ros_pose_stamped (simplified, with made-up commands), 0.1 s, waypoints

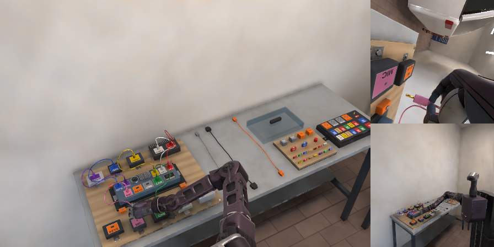R 523 -371 120, 81 -42 -41, 50 87 8, 0, tips 13 30 91, 16 43 91, 5 38 53, -8 36 47, -18 35 43. Base. Camera 28 376 1311, 23 -72 -65, -97 -25 -6
pose: {position: {x: 0.5233, y: -0.3711, z: 0.1196}, orientation: {x: 0.236, y: 0.807, z: -0.108, w: 0.531}}
gripper: {position: 0.0000}
thumb: {thumb_x: 0.0128, thumb_y: 0.0304, thumb_z: 0.0905}
index: {index_x: 0.0160, index_y: 0.0432, index_z: 0.0912}
middle: {middle_x: 0.0055, middle_y: 0.0378, middle_z: 0.0526}
ring: {ring_x: -0.0085, ring_y: 0.0359, ring_z: 0.0472}
little: {little_x: -0.0182, little_y: 0.0353, little_z: 0.0429}
base: {forward: 0.0000, left: 0.0000, turn_left: 0.000}

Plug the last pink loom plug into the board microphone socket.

pose: {position: {x: 0.5287, y: -0.3710, z: 0.0851}, orientation: {x: 0.254, y: 0.797, z: -0.077, w: 0.542}}
thumb: {thumb_x: 0.0160, thumb_y: 0.0433, thumb_z: 0.0835}
index: {index_x: 0.0186, index_y: 0.0323, index_z: 0.0842}
ring: {ring_x: -0.0080, ring_y: 0.0347, ring_z: 0.0476}
little: {little_x: -0.0179, little_y: 0.0353, little_z: 0.0430}
base: {forward: 0.0000, left: 0.0002, turn_left: 0.000}
